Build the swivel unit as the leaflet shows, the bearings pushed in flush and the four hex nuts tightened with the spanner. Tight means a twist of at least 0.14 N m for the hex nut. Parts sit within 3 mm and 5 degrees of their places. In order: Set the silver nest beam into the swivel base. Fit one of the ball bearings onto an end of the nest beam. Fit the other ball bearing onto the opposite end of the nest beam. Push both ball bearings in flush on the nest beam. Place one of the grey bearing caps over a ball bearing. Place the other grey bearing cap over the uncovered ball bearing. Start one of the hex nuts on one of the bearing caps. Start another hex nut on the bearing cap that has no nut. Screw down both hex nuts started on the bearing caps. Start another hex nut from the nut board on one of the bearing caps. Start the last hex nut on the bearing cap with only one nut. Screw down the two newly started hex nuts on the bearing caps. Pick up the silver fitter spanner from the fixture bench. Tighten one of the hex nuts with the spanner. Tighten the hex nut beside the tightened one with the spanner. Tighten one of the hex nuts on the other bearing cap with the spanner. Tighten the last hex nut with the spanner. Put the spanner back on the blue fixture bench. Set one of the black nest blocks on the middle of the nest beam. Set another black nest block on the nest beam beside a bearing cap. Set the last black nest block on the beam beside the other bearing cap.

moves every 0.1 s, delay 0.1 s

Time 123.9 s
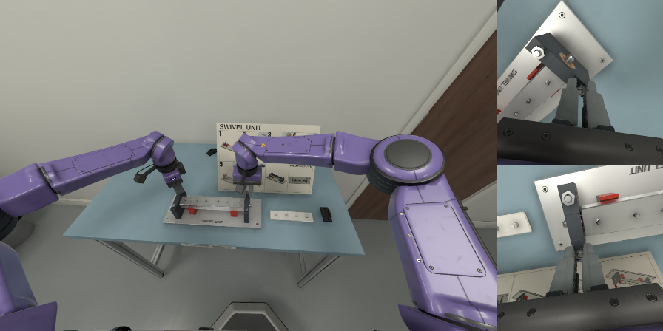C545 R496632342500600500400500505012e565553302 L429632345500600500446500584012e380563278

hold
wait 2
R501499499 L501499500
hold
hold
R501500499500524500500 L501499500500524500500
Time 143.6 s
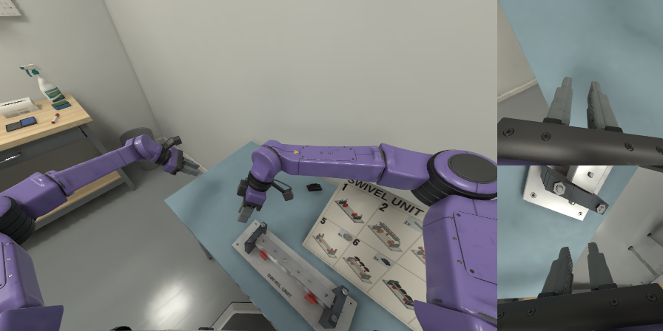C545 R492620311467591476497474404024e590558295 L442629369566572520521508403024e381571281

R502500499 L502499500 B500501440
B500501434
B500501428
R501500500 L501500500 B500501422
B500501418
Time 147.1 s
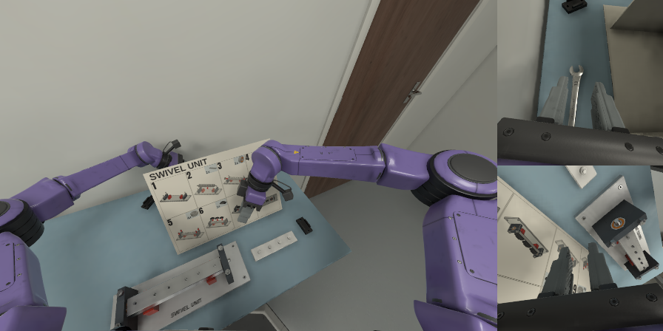C545 R492620311467591476497474404024e589558297 L442636371570567523530501405034e381576281

hold
hold
hold
hold
hold
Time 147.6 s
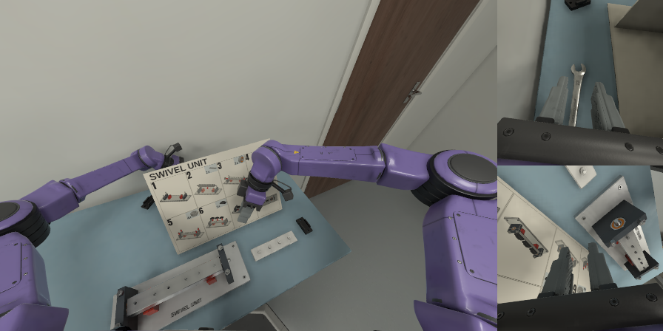C545 R492620311466591476497474404024e588558297 L442639372571567524531500405034e381578281

L504509501
L507518502499499500500
L510527503
L509530504
L507529502
L503525501
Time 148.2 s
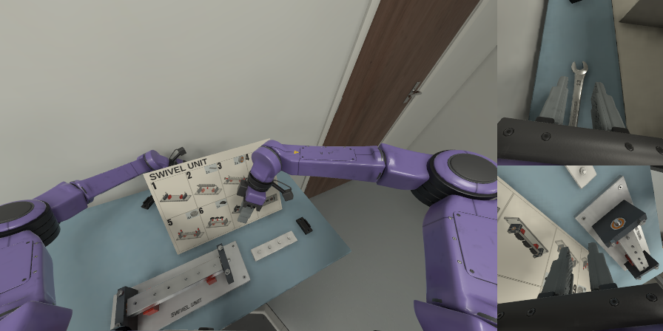C545 R492620311466591476497474404024e588558297 L444645373571567523532500405034e384581284

L501515500
L500507500
hold
hold
L500501500500500500466
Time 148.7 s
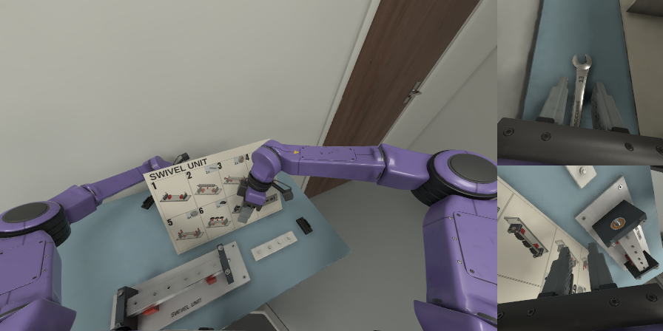C545 R492620311466591476497474404024e588558297 L445652373571567524532500405034e386584285

hold
hold
hold
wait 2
L500491499
L499480499500499500500
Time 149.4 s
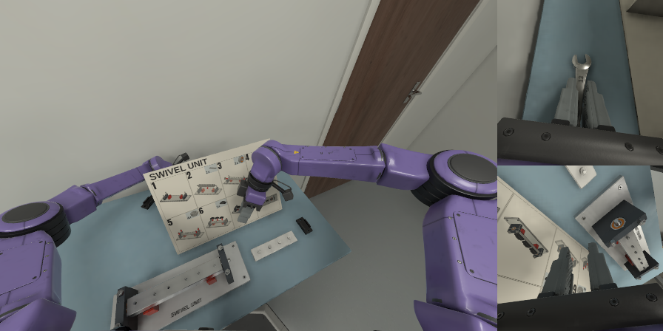C545 R492620311466591476497474404024e588558297 L445652373571567524532500405013e386584285

L493468497500496501500
L487463494499493502500
L481466491499491503500
L481473491499491503500
L486484494499494502500
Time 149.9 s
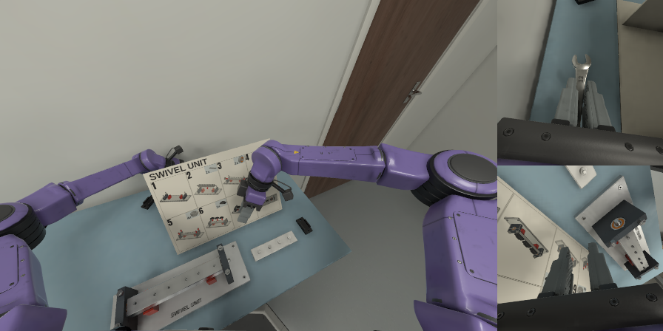C545 R492620311466591476498474404024e588558297 L441640371567568529540500408013e380578280

hold
hold
hold
hold
hold
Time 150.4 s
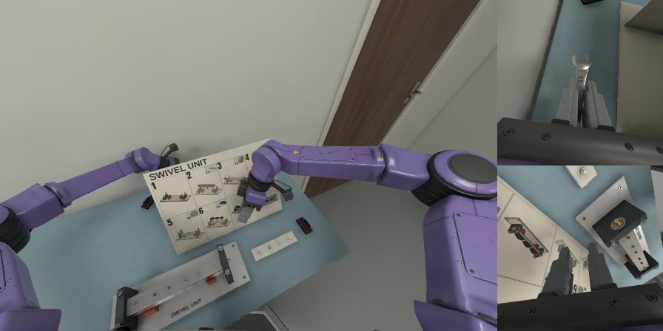C545 R492620311466591476497474404024e588558297 L438637370565570531543500410013e377575276

R500498499 L500497499
R500491500e500492500 L500491500e500489500
R500482500e500483500 L500482500e500481500
R500472500e500474500 L500472500e500473500
R500467499e500470499 L500467499e499470499
R500470499e500472499 L500469499e499472499
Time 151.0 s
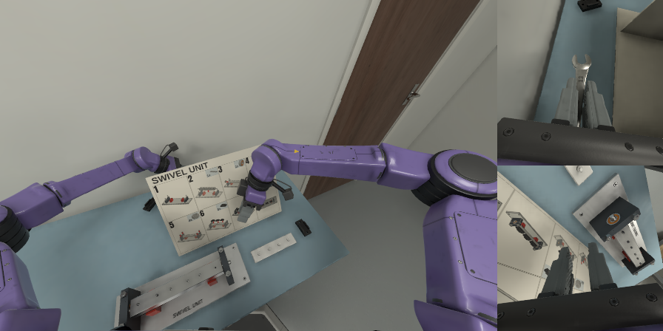C545 R492619311466591476497474404024e588559296 L438636370565569531543500410013e377575276

R500474500e500475500 L500473500e500475500
R500477500e500476500 L500476500e500475500
R500479501e500477501 L500479501e500477500
R501486500e500482501 L500486500e501481501
hold
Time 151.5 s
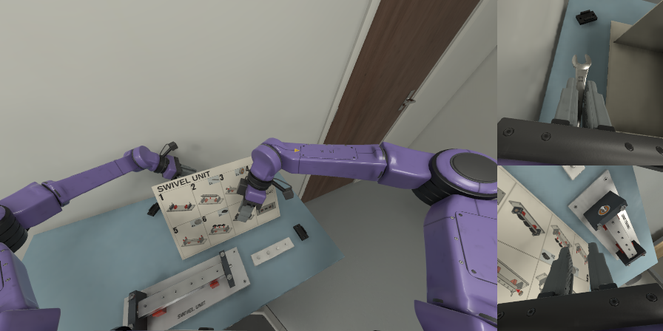C545 R492619311466591476497474404024e588558296 L438636370565569531543500410013e377575276

hold
hold
hold
hold
hold
B499500502
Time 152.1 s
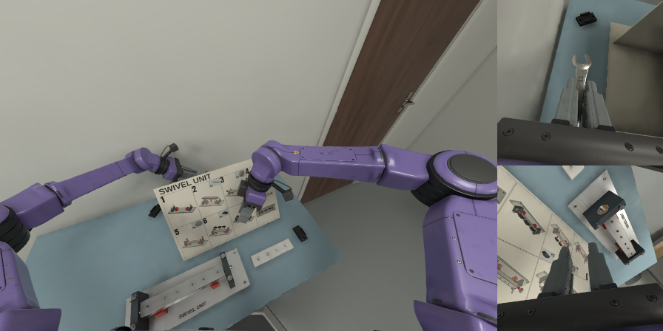C545 R492620311467591476497474404024e589558297 L438638370565569531543500410013e378574277

B494500509
B486500522
R499499498 B478499537
L498497495 B470499552
R497498496 L497497495 B463498563
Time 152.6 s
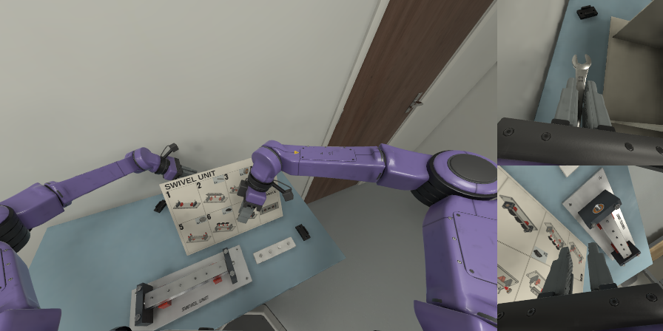C545 R492620311466591476498473404024e588558295 L438638369565570530543499410013e377574275

L497498497 B457497571
R499499498 B453496579
L500499499 B450496583
L501499498500499500500 B449495584
B449495584
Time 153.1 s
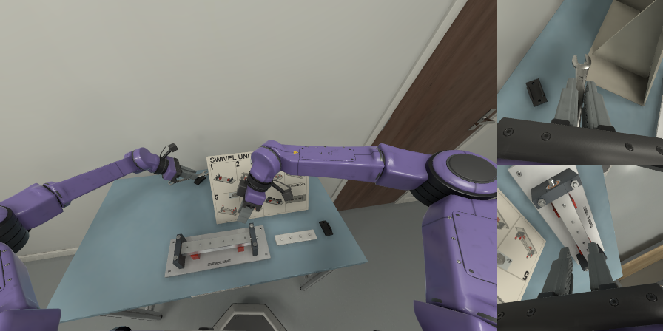C545 R491620311467591476497474404024e588558296 L438638370565569531543500410013e378574276

L500499499 B450496581
B453496573
B458497567
B463497558
L502500502 B470498546
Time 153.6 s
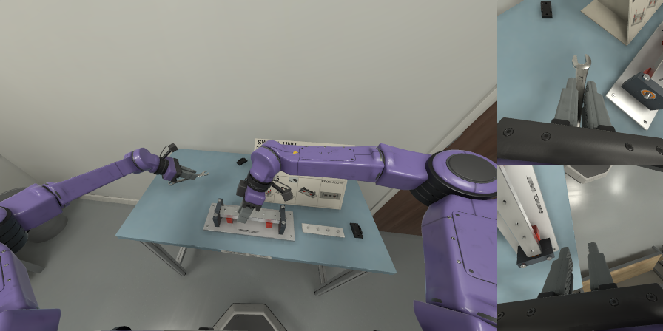C545 R491620311467591476497474404024e589558297 L437637370565569532544500410013e378574277

L502500502 B478498533
R502500502 L503500502500501501500 B487499519
R503501503
L504501503
hold
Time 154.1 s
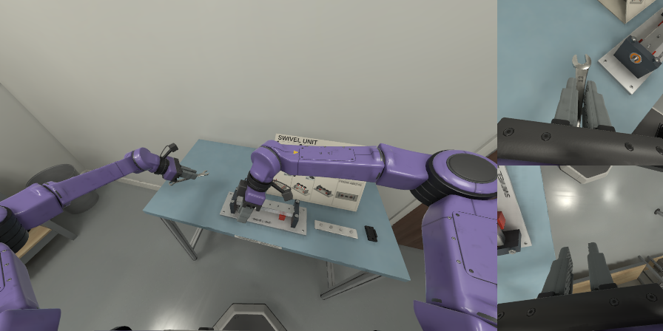C545 R492620311467591476497474403024e589558298 L438637370565569531544500410013e378574277

hold
hold
L499499498
hold
hold
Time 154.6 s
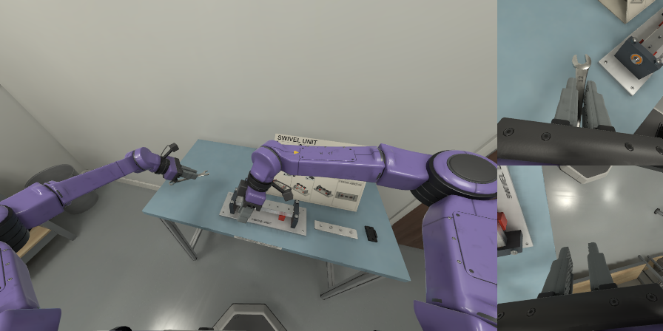C545 R492620311467591476497474404024e589558297 L438637370565570531543500410013e378574277

hold
hold
hold
L505499489502501501500 B500500500
L512498477505503503500
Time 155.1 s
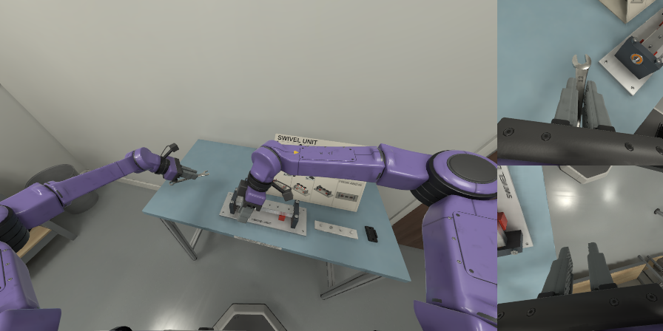C545 R492620311466591476497474404024e588558297 L438637370565570531543500410013e378574277

L521497460508505505500
L527496447510507506500
L533496437512508507500
L538498434512508507500
L543504440512508507500
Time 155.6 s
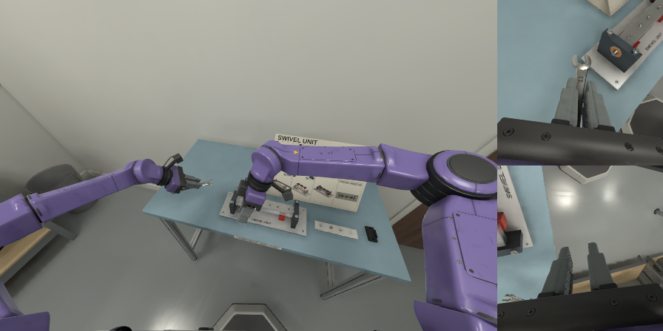C545 R492620311466591476498474404024e588558297 L446637354562571535537513408013e371572267

L544511452510507506500
L539517470506505504500
L531519486503503502500
L518514497
L509508500
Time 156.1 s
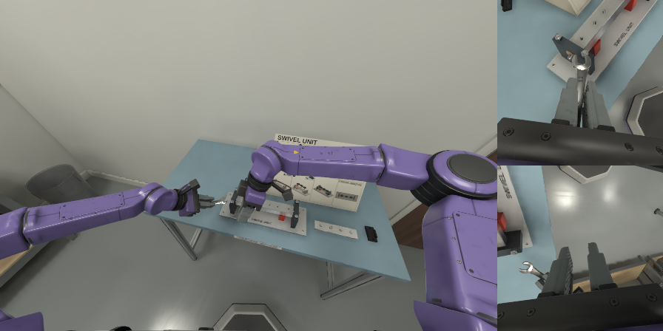C545 R492620311466591476497474404024e588558297 L463641336559571539527528408013e370571265

hold
hold
hold
hold
L504503502500499501500
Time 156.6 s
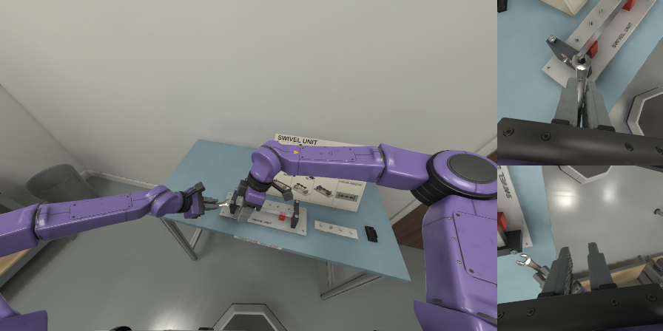C545 R492620311467591476497474404024e588558297 L465643336559571539527528408013e372571268

L508505503500498501500
L510507504500498501500
L508507503500498501500
L505506502
L501506501500499500500
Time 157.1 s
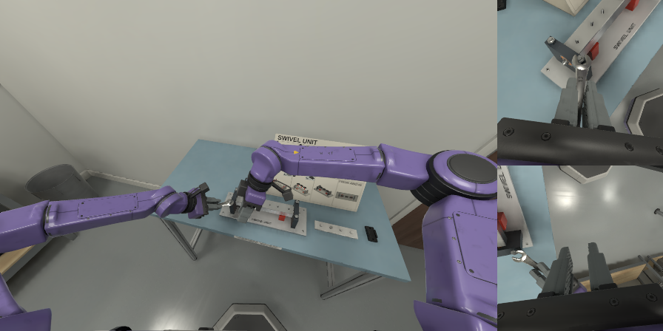C545 R492620311466591476497474404024e588558297 L468645337558571540528528408013e374571271

L499504501
L498502502498500499500
L498501502494500497500
L499502502491500494500
L499502503488499492500
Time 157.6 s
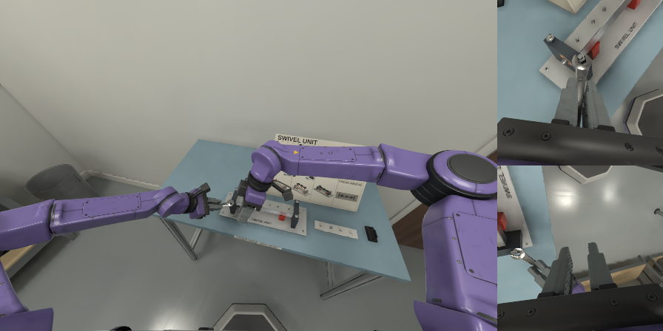C545 R492620311467591476497474404024e588558297 L468647338558572538529526408013e375571272

L498503502487499491500
L498502502487500491500
L498502502488500492500
L499502503491502494500
L500502503495506497500
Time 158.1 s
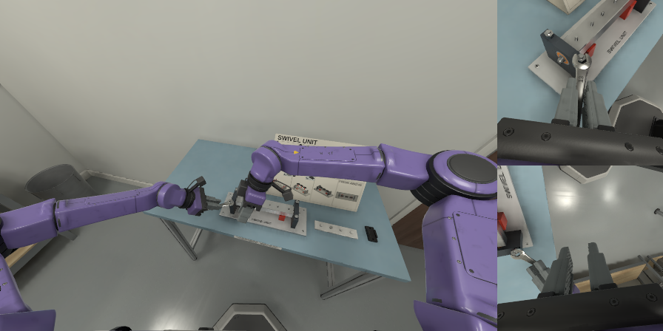C545 R492620311466591476497474404024e588558297 L467648339567570525531505405013e375574272

L499502505498512499500
L499501507500517500500
L499500509500520500500
L499500510501521500500
L500500510501522500500
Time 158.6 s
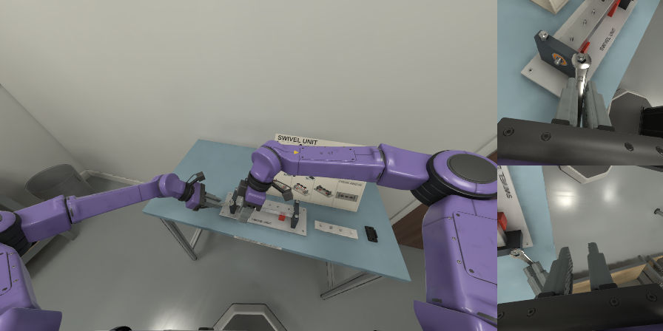C545 R492620311467591476497474404024e588558297 L467648341572569509513499401013e377578276

L500500510501522500500
L501500510501522500500
L502500511501522500500
L503499511501522500500
L503499511501522500500
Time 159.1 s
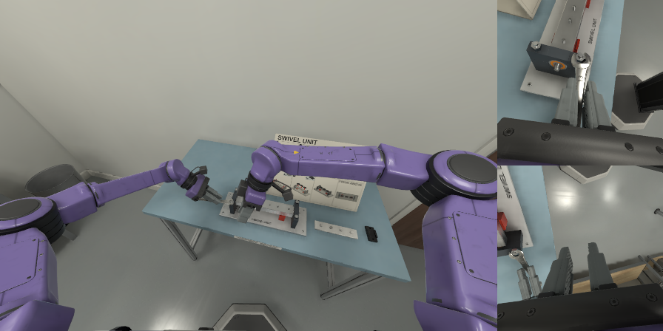C545 R492620311467591476497474404024e588558297 L466648345571569486481499402013e386580286

L504500510501522500500
L504500510501521500500
L504500507501515500500
hold
hold
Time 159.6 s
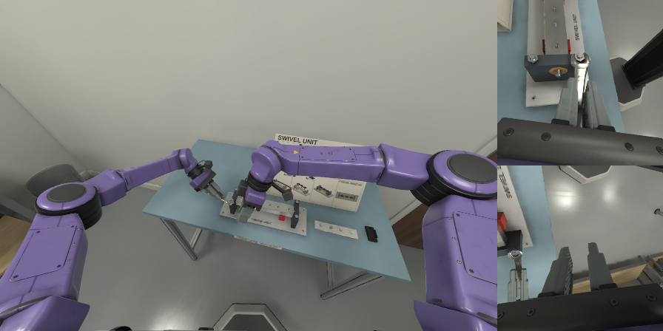C545 R492620311467591476497474404024e588558297 L467648349563569464452499413013e400581296

hold
hold
hold
R506500500499502505500 L501500499500495500500
R511499500498503511500 L499499497501490500500
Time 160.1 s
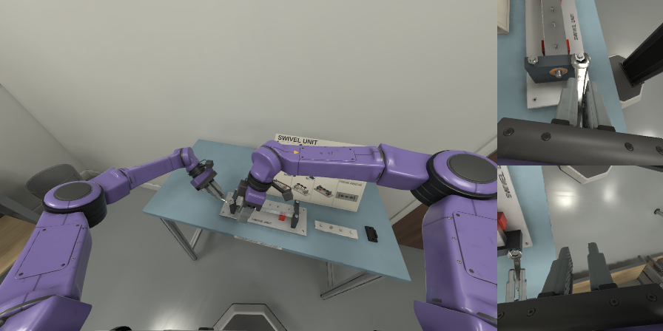C545 R492620311467591476497474404024e589558297 L468648349563569463450499413013e402581297

R519498500496505519500 L494498497501489499500
R523497500495506523500 L488497498502491500500
R523497500495506522500 L486499500508488502500
R519497501495505518500 L488501501515481504500
R511498501497503511500 L490500501520474505500
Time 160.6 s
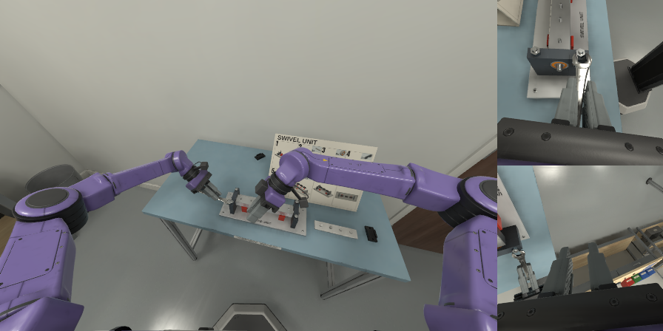C545 R499619311442578475498468405024e603567289 L464648348567571477464503407013e393581292

R504499500 L492497500521470504500
L495495499518470503500
L498493499515471502500
L500491499512473500500
L501491499509476500500
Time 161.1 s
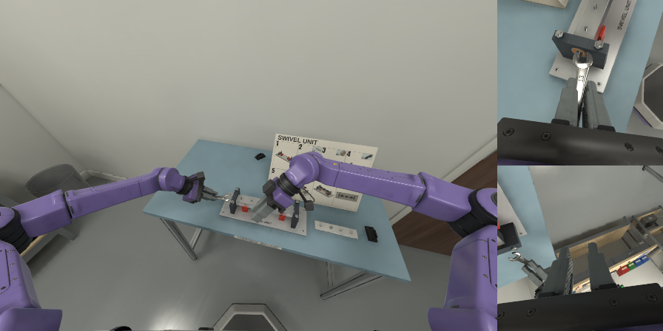C545 R501619312436573474499466406024e609571285 L462647348562575523503528404013e378576277

L503491498505478499500
L505491498502480499500
L506492498501480498500
L508492498500480498500
L514492498498477498500
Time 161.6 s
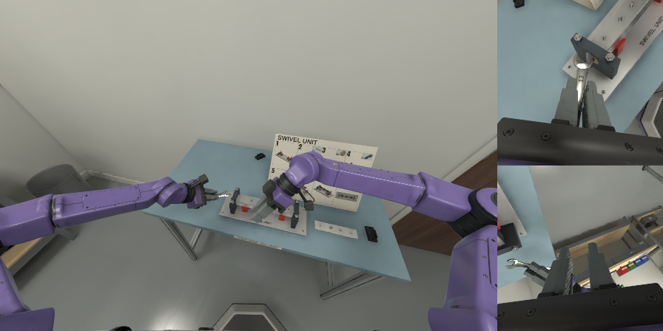C545 R501619312437573474499465406024e609571285 L463644348552572546532534411013e375571273

L520493498495475498500
L524499502495479499500
L523506505496485499500
L516508506
hold
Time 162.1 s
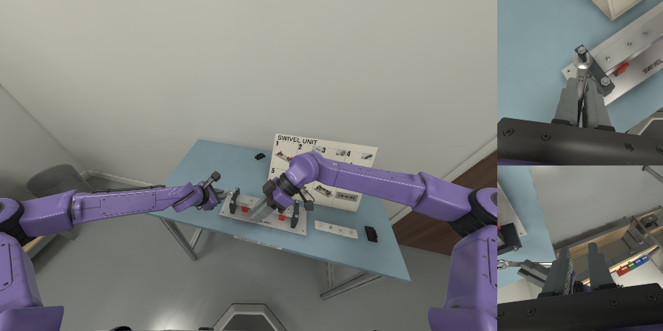C545 R501619312437573474499466406024e609571285 L471643348539574554556528422013e380573279

hold
hold
hold
hold
L503501503499499501500
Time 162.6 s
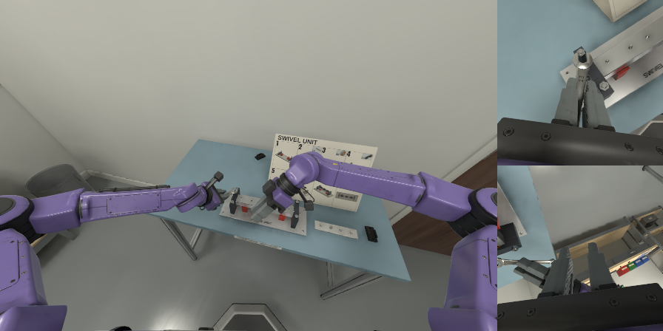C545 R501619312437573474499466406024e609571285 L472644349538574555557528423013e382574282

L506503506499497502500
L508504507499496502500
L507505506
L504505504500498501500
L501504502
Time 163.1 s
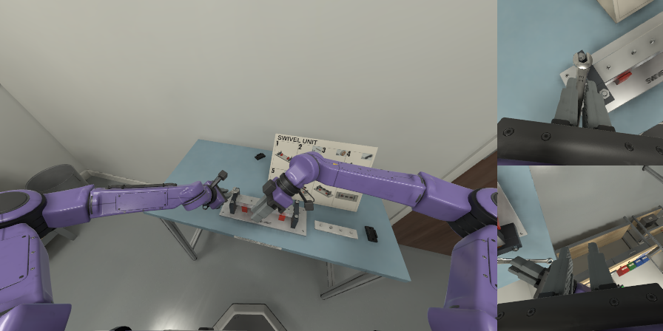C545 R501619311437573474499466406024e609571285 L474646351535576555559528424013e385574285

L498503501499500499500
L497502501498500498500
L497501501496500494500
L498502501493499492500
L497502501492499489500
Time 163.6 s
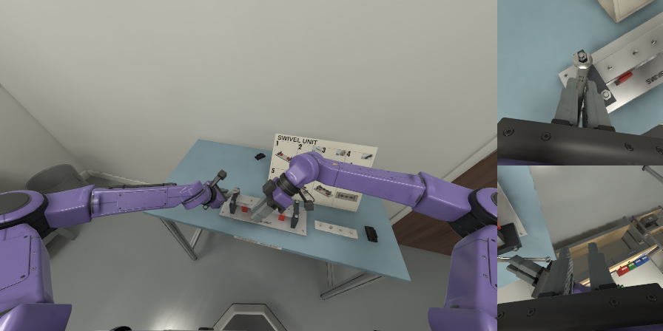C545 R501619312437573474499466406024e609571285 L474647351538576553560524424013e385575285

L498502502491499488500
L497502502491500488500
L498502502491500488500
L498502502494502492500
L498502503497506495500
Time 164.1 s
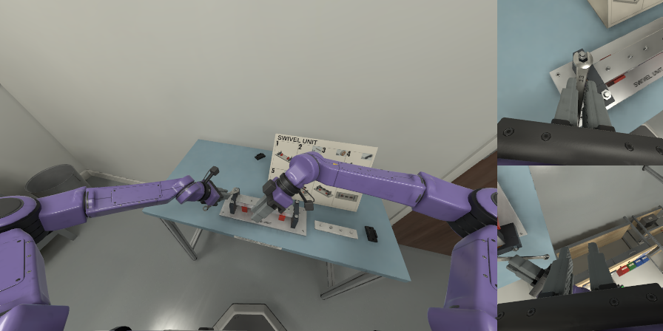C545 R501619312437573474499466406024e609571285 L473648352551575543562503422013e382576283

L497501505499512499500
L496500507500517500500
L495500509500520501500
L495500510500521500500
L496500510501522500500
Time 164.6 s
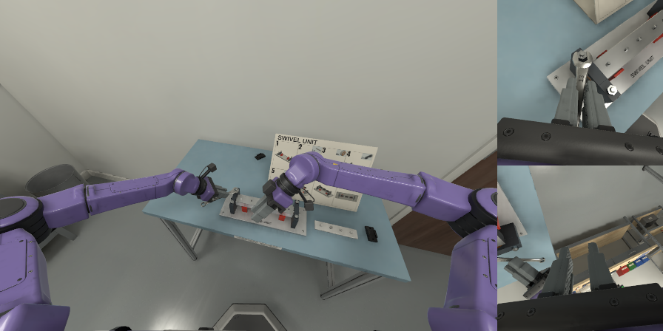C545 R501619312437573474499466406024e609571285 L472648354560575529545499411013e383576283

L497500510501522500500
L497499510501522500500
L498499510501522500500
L499500511501522500500
L500500511501522500500
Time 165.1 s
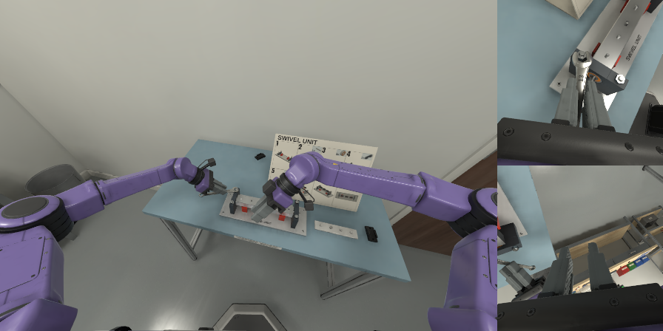C545 R501619312437573474499466406024e609571285 L470648358566574508513499401013e387581287

L500500511501522500500
L501500511501521500500
L501500509501515500500
hold
hold
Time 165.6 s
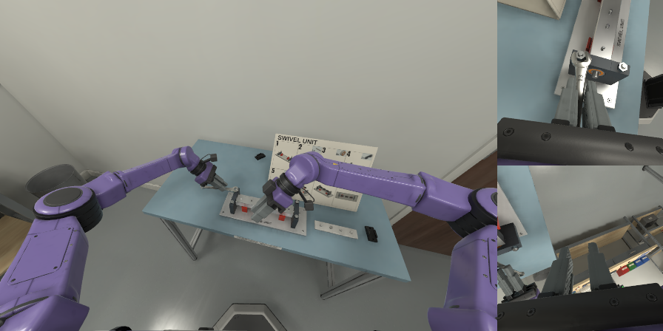C545 R501619312437573474499466406024e609571285 L470648361566574489484499401013e398583295

hold
hold
hold
L502499504501504500500
L502499506501509500500
L503500508500512500500
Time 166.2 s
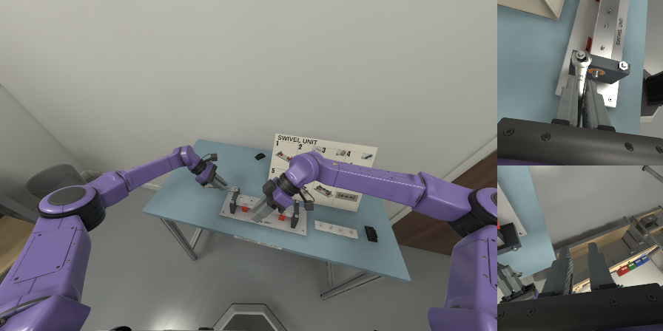C545 R501619312437573474499466406024e609571286 L470648362566574487481499402013e399584296

L503500508501513500500
L503500506501509500500
hold
hold
hold
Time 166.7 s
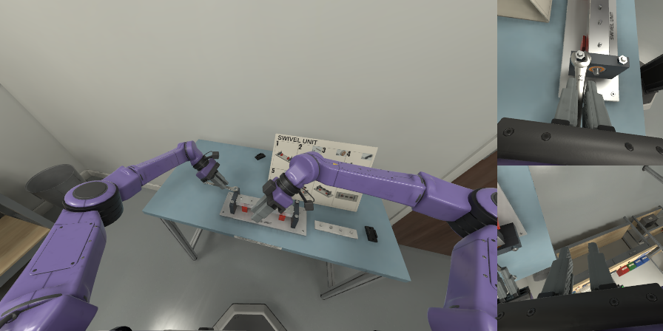C545 R501619312437573474499466406024e609571285 L471648363563574478468499405013e408584300

hold
hold
R512501504500502501500 L502500500501495500500
R526503509500505501500 L500500498501490500500
R545505516500510501500 L495499497501488500500
R560507520500513501500 L490495496501491500500
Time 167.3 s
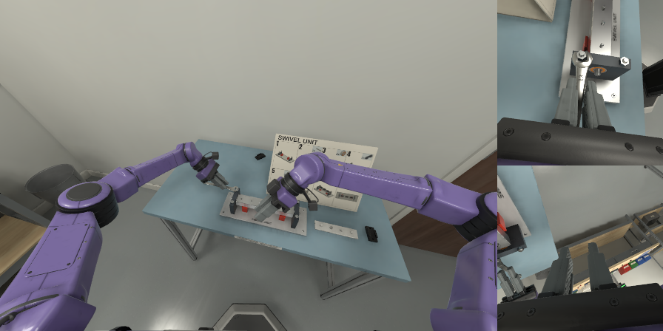C545 R506619313435572476496466406024e611571283 L471648363565574482474500404013e406584299

R571508524501515501500 L487485494504494500500
R577508526500516501500 L490474490508496501500
R580509527500517500500 L505463484514495503500
R581509527499517500500 L522456477518493504500
R579508525500516500500 L540457472519490505500
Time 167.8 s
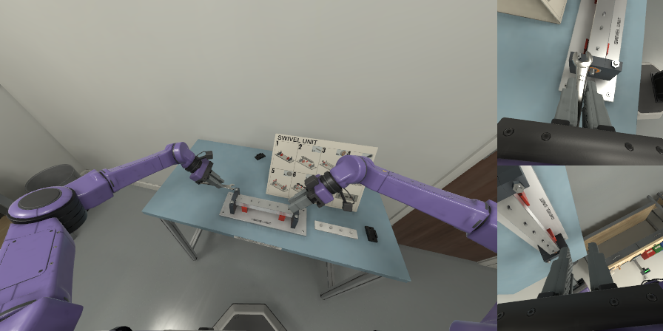C545 R535623323430571492476466409024e624573264 L468640359564576496483510402013e393580291

R575508524499515501500 L549462469518489504500
R562507521500512501500 L553473468514488503500
R547506517499509500500 L551481469511487502500
R527504510500506500500 L549490470508486502500
L546495470506485501500
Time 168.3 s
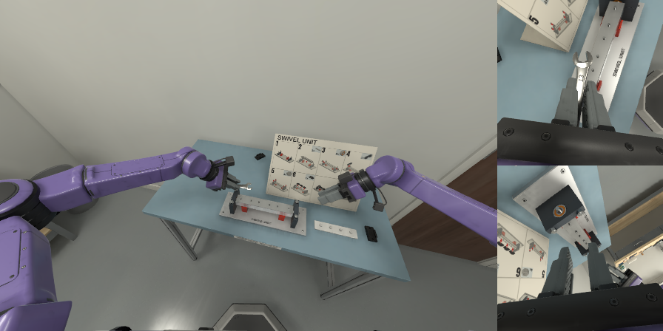C545 R560625332429570503461465415024e629575253 L486627348558578522496530405013e387568287

R503500501 L546499469505484501500
L547503467504482500500
L550508463502479500500
L552513459500476498500e559502529
L554518455499472497500e571509530
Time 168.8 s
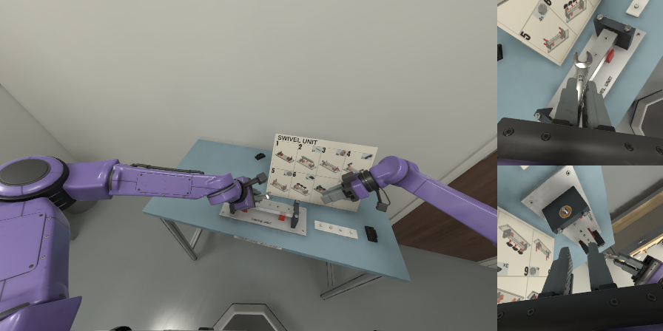C545 R564626333429570505458465416024e629575252 L508628333548577542520537409013e400561295

L553522452498470495500
L549526454497469494500
L542530460496471493500
L533530476496479494500
L524526492497488496500
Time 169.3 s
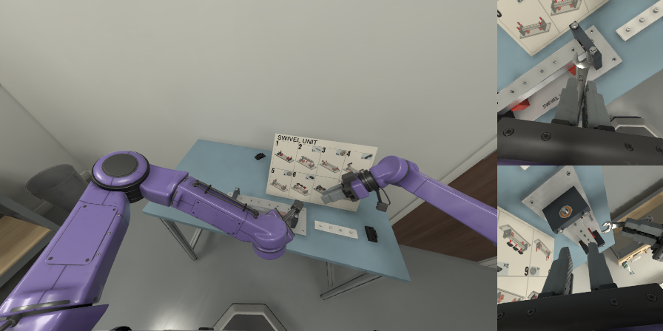C545 R563626333429570505458465416024e629575252 L528638315532577556558531424013e432566305

L513517502
hold
L501502501500500500500
hold
hold
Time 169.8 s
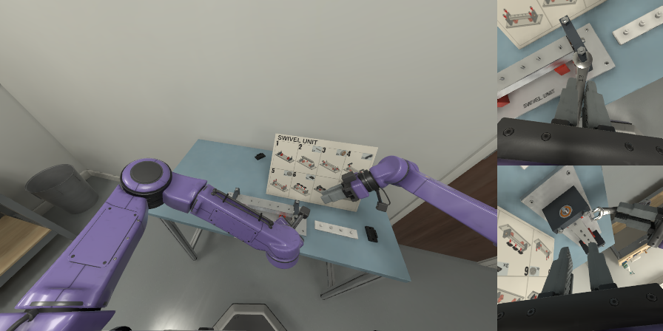C545 R564626333429570505458465416024e629575251 L533644315530577556564528428013e442572305

hold
L503501504501499499500
L507502507
L508504508502499499500
L507504506501499499500
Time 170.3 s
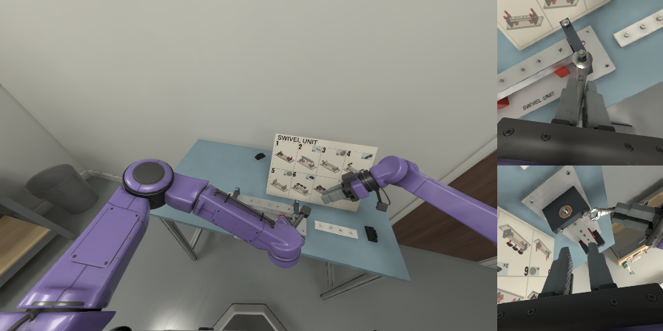C545 R563626333429570505458465416024e629575252 L534644316530576557565528429013e442572306

L503505503
L500504502
L498503501500500498500
L497502501499500497500
L497502501497500494500
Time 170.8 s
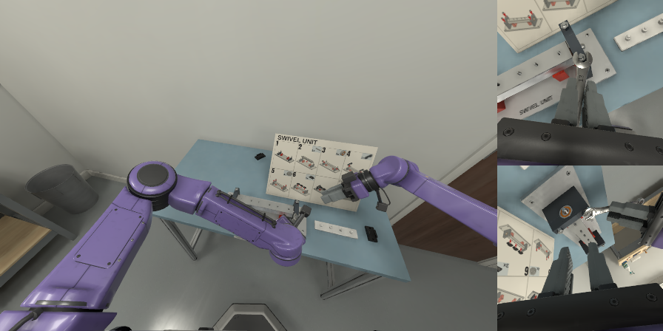C545 R563626333429570505458465416024e629575252 L536646318531575558566527430013e443574305

L498502501494500491500
L498502501493500488500
L498502501492500487500
L497502501492500486500
L498502501492500487500
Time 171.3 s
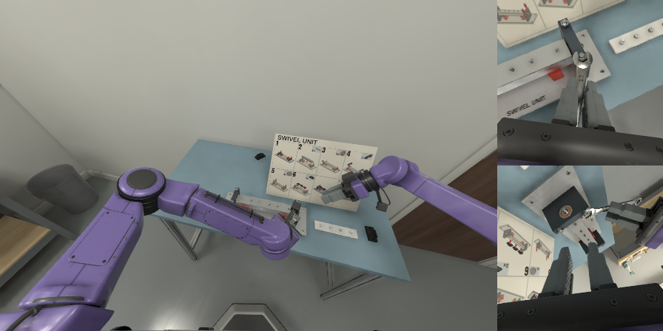C545 R563626333429570505458465416024e629575251 L535647318542575552568512428013e435579306

L498502502494502491500
L498502503497506495500
L497502504499512499500
L495501506500517500500
L494500507500521500500
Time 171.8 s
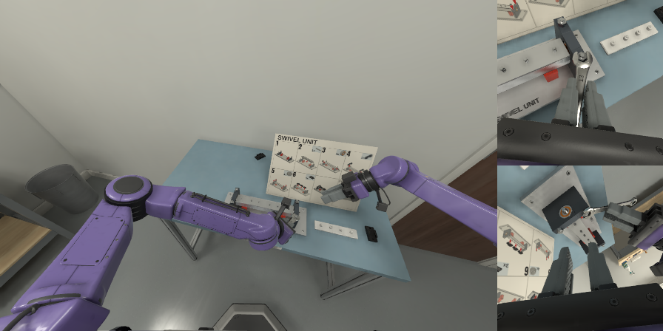C545 R563626333429570505458465416024e629575252 L534648319553573542562500422013e425585305

L494499508500522500500
L494499509501522500500
L495499509501522500500
L496500510501522500500
L496500510500522500500
